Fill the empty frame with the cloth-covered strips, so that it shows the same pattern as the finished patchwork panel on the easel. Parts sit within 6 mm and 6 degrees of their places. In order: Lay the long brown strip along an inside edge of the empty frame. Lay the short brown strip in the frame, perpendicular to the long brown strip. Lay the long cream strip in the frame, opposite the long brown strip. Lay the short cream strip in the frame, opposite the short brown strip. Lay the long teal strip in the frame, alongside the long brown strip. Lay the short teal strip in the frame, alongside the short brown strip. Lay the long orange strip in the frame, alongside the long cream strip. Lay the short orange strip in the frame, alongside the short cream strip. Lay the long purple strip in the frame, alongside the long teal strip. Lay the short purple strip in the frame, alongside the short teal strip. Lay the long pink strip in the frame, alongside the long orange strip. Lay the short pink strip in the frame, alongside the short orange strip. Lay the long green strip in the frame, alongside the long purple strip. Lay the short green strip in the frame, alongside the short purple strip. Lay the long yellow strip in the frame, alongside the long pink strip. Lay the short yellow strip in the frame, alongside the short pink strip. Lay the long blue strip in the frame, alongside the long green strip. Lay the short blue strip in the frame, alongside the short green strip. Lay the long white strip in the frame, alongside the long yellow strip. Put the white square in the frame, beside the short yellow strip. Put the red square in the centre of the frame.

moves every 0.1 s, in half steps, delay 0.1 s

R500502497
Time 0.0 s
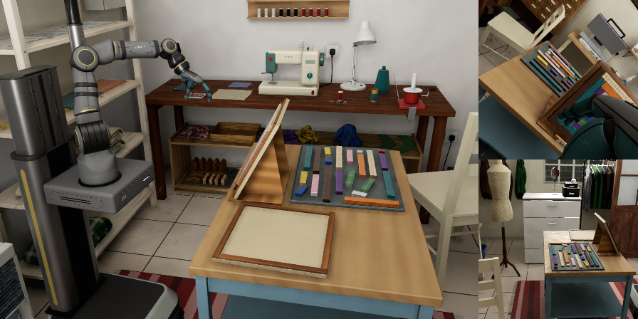C524 R455613658500600500595500470081t513490603i518589604m503590605e364569619

Rm500499500
Ri498500500m500484499
Ri496500500m500463488
Ri496500500m501452468
Ri497500500m502462463
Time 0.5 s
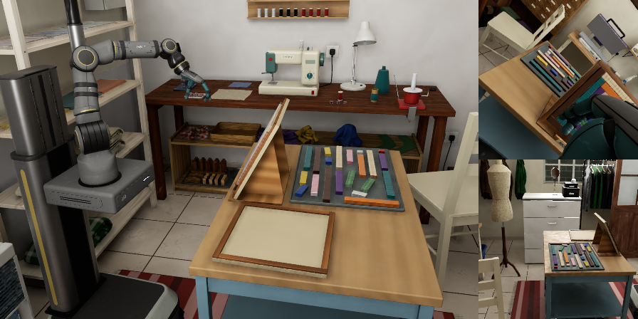C524 R455613658500600500595500470074t513490603i515589604m503564600e364569619

Rm502482471
hold
Rm500498494
Rm500500496
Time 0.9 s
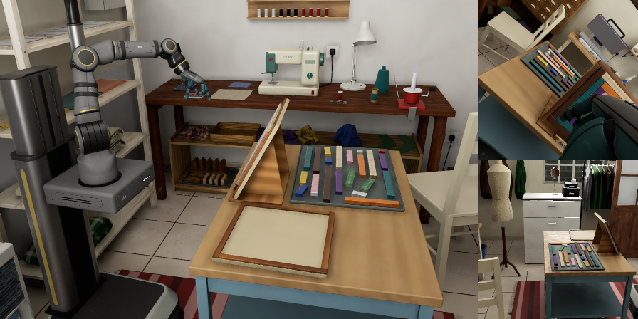C524 R455613658500600500595500470061t513490603i513589604m505537566e364569619

Re509494489
Re518488475
Re528482463
Rt500502500i500499500e533482459
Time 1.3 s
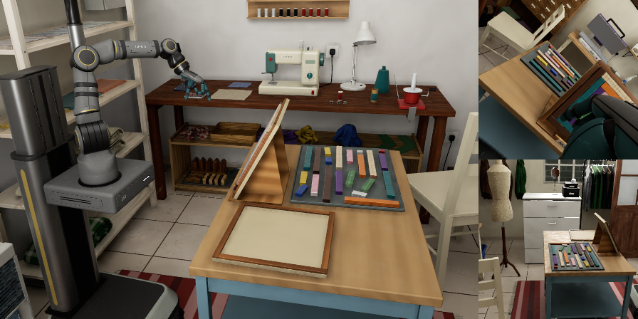C524 R455613658500600500595500470061t513489603i513589604m505537563e365568618

R502498493497506500500t500507501i499493501
R502494487493514501500t500512501i499488501
R504488480487526504500t500515501i500485501
R504484472481534504500t500513500i500487500
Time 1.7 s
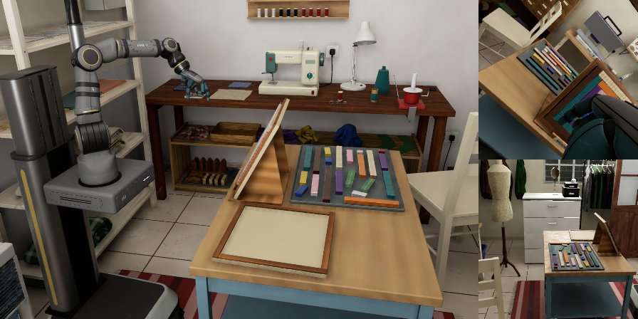C524 R456612656500600497594499466048t513498604i512580605m505537563e368566614

R505482468477540505500t500512500i500487500e516526559
R504480466477544505500t500513500i500488500e528526553
R506480465476546506500t500504500i500497500e536530551
R504480463476546506500t500514498i501488498m500500498
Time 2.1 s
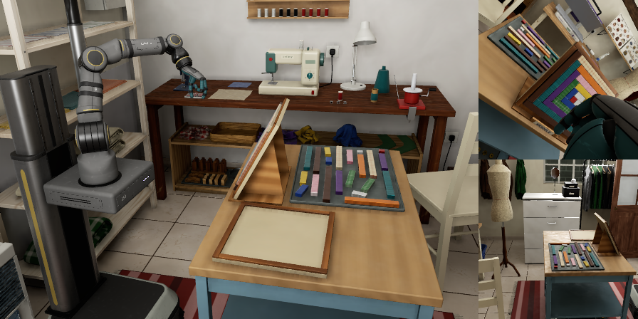C524 R456608651495599485582496443024t513514605i513564605m505537563e372571625

R506480462474546505500t499500500i500497500m500500499
R504480463474546505500t500503500i500497500m500499500
R506482465477542505500t500505500i500495500m500500501
R504484469480538505500t502519495i502482495m500500498
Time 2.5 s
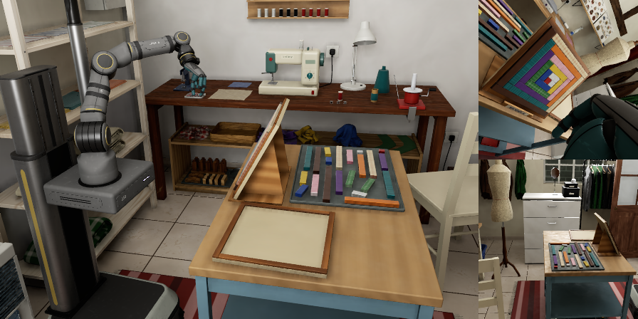C524 R457604646488596475568489427018t512517604i513560605m505536562e376576632

R504488475483532505500t501500500i500501500m500501500
R504490480486524502500t500496501m500500501
R503496486t499490502
R502498490496508501500
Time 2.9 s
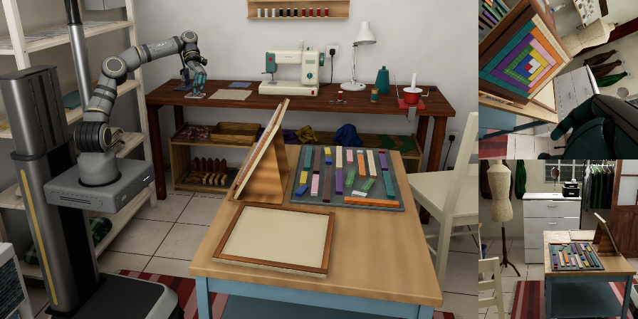C524 R457602642481593469555483418013t513521604i513557605m505537562e384581637

hold
hold
R500504497
hold
hold
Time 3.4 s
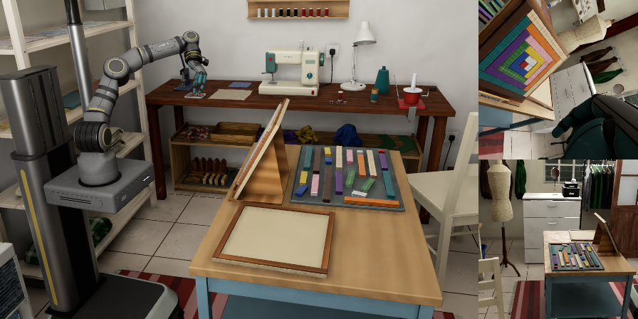C524 R457602641480593468553483417017t513518604i513560605m505536563e385582637

hold
R500504494
hold
hold
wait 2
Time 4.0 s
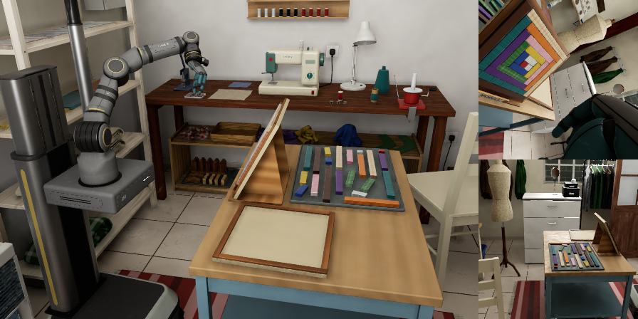C524 R457602641480593468553483417017t513518604i513560605m505536563e385582637

hold
B500497502
B500493505
B501489508
R500502494 B501485511
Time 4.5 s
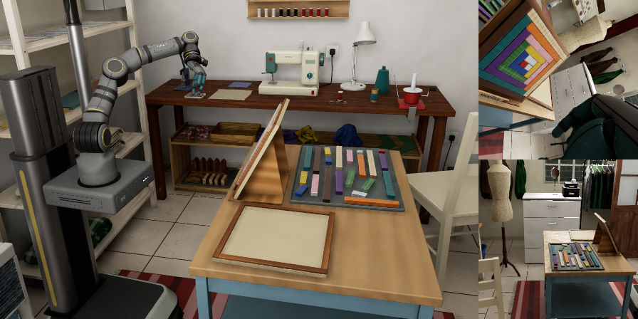C524 R456602640480593468554483418017t513518604i513560605m505536563e384582635

B502481515
B502477518
B502473520
B502469523
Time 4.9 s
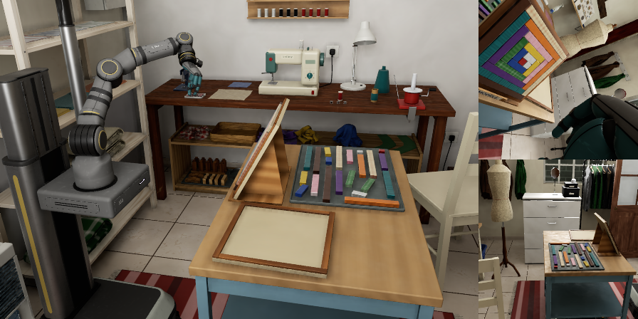C524 R452602636481593467557483420017t513518604i513560605m505536563e381582630

B503466526
B503462529
B504459532
B504455534
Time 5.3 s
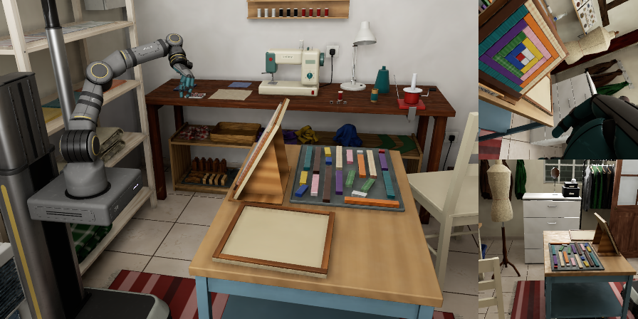C524 R446602629484593465564483425017t513518604i513560605m505536563e375582617

B505452536
B505448539
B505446541
B505443543
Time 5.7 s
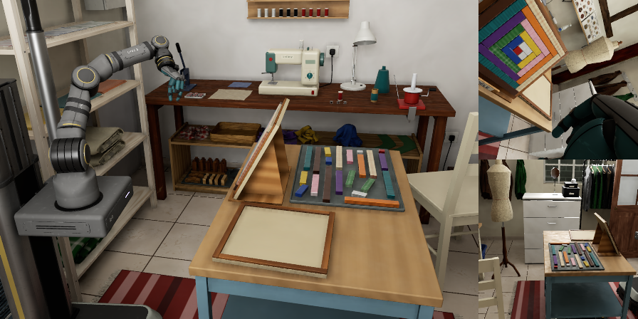C524 R438602618488593464572483432017t513518604i513560605m505536563e369582599

B506440546
B507437548
B507435549
B507433550
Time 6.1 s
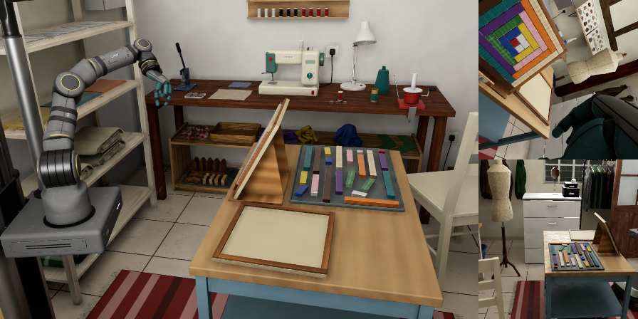C524 R428602601494593463581483444017t513518604i513560605m505536563e363582569

B507431552
B508430554
B508428555
B508426556
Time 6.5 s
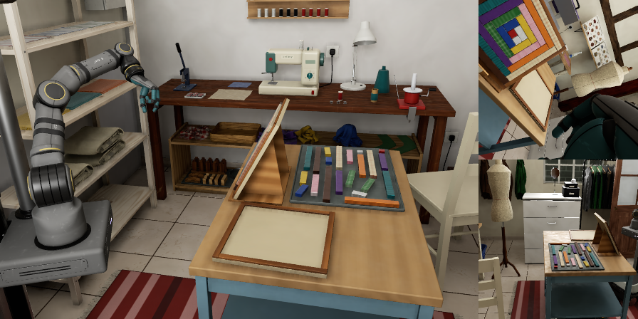C524 R422602585499593462588483456017t513518604i513560605m505536563e362582549

B508425557
B509425558
B509424558
B509422559
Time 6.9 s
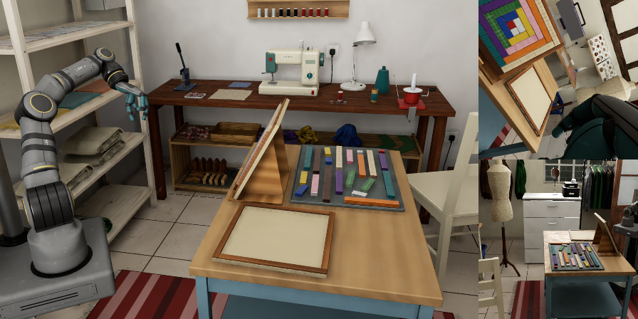C524 R417601563506593463594483471017t513518604i513560605m505536563e365582519

B509422559
B509423559
B508423559
B508423559
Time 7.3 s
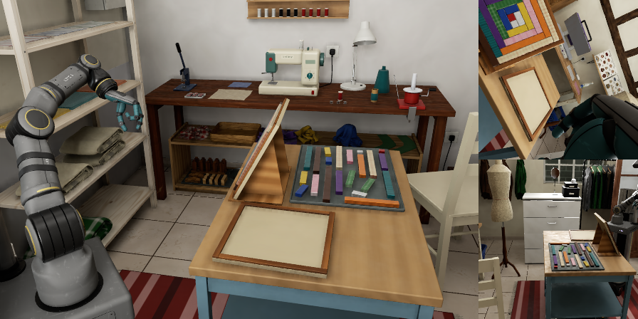C524 R418602540513593464598483490017t513518604i513560605m505536563e378584485

B509423558
B509424557
B508425557
B508426556
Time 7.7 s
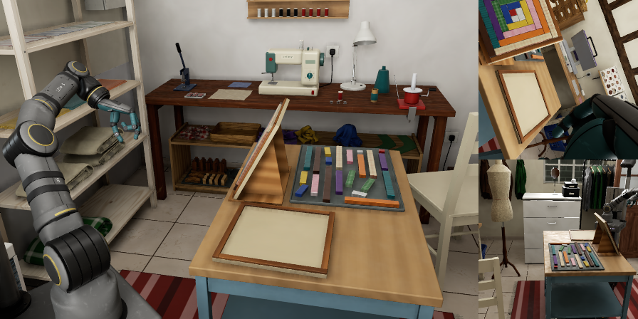C524 R422602522518593467598483505017t513518604i513560605m505536563e388584464

R504498507 B508428555
B508429554
B508431553
B508433551
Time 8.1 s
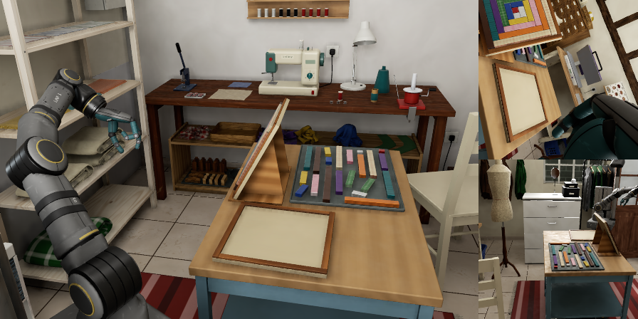C524 R427602503523593470596483521017t513518604i513560605m505536563e405584441

B507435549
R501502504 B506437548
B506440546
B506442544
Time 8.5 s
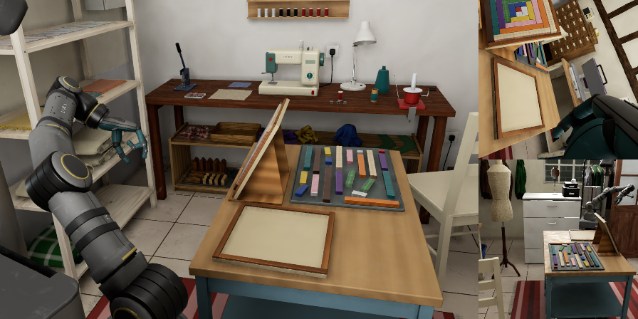C524 R436602485528593474592483536017t513518604i513560605m505536563e427584418

B506445542
B505448539
B504451537
B504455534
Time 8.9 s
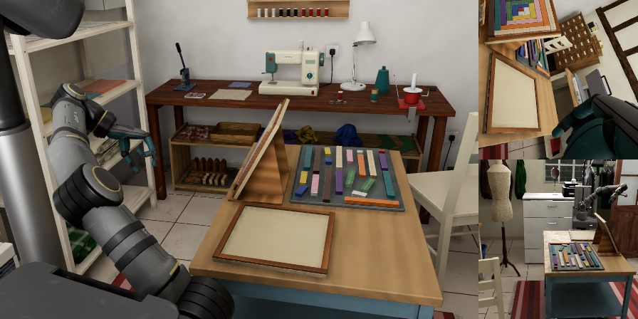C524 R444602475530593477587483546017t513518604i513560605m505536563e440584408

R498500504 B504458532
B504461529
B503465527
B502469524
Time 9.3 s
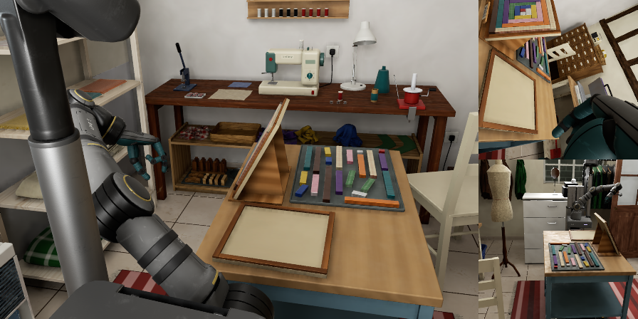C524 R451602466532593480583483554017t513518604i513560605m505536563e454584399

B502473521
B502476518
B502480515
B501484512
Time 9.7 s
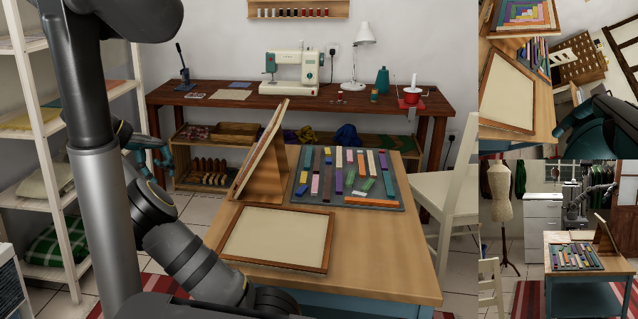C524 R456602461533593482579483558017t513518604i513560605m505536563e463584394

B501489509
B500493505
hold
hold
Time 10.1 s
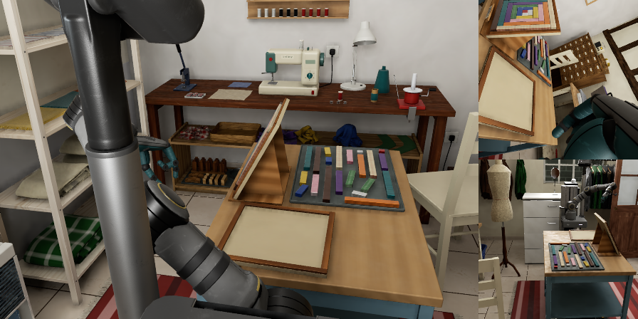C524 R458602459534593483578483560017t513518604i513560605m505536563e468584392

hold
hold
hold
R501500504 B500499499
B501497493
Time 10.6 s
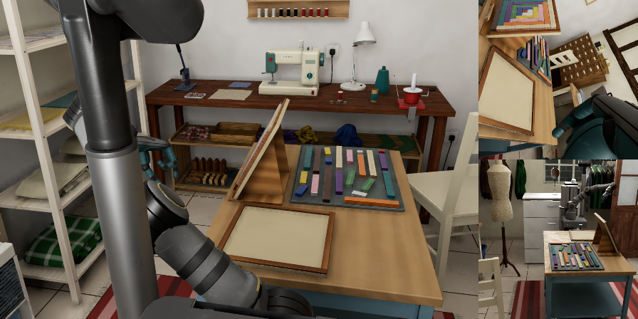C524 R459602459534593483578483560017t513518604i513560605m505536563e468584392

B504494483
B506489472
B507485462
B508481453
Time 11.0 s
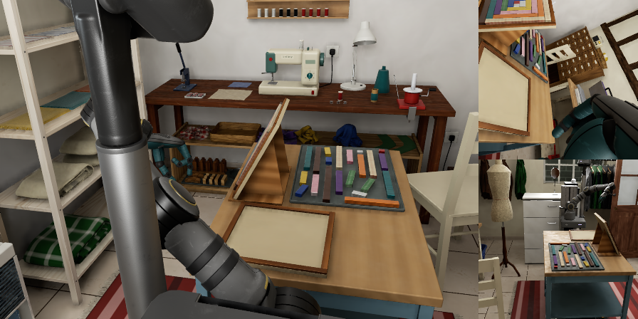C524 R471602464532593480582483554017t513518604i513560605m505536563e475583396

B510478445
B512475437
B513473430
B513471425
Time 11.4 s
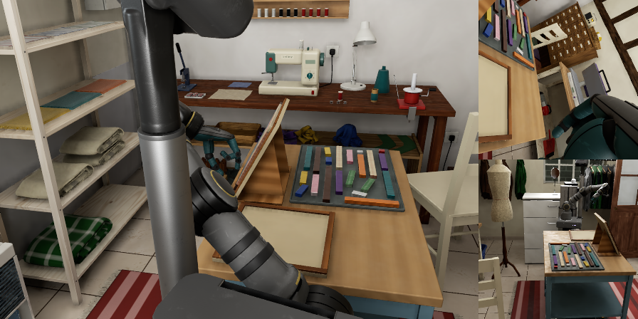C524 R496602471529593475590483541017t513518604i513560605m505536563e487583402

B514469422
B514468419
R501502504 B514467418
B514467418
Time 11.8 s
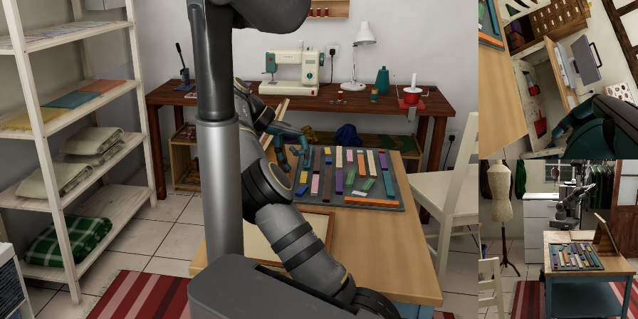C524 R536602474522593469597483519017t513518604i513560605m505536563e511583409

B514468419
B514469422
B513471427
B512473433
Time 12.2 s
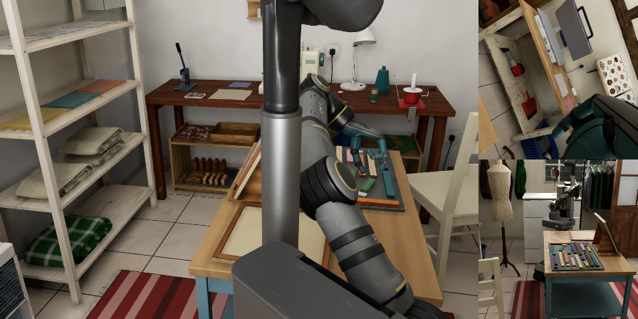C524 R583602465512593465598484493017t513518604i513560605m505536563e542583409

B511476439
B510479447
B508483455
B506486465
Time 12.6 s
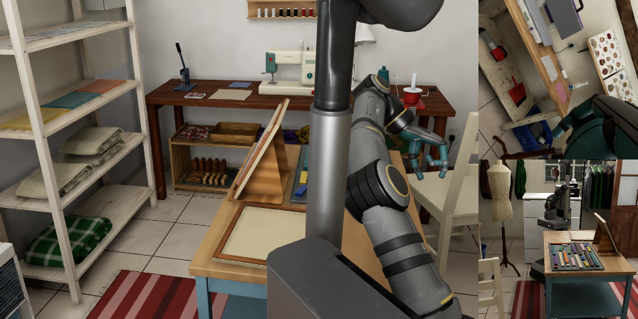C524 R606602455508593463596483477017t513518604i513560605m505536563e558584406

B505490475
B503495486
R503500509
hold
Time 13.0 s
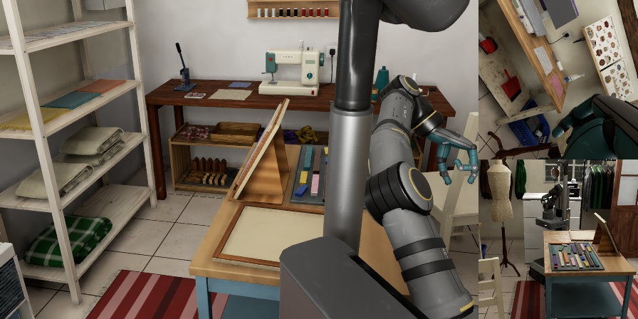C524 R613602451506593463595483473017t513518604i513560605m505536563e563584404

hold
hold
R501502507 B501500500
B506500500
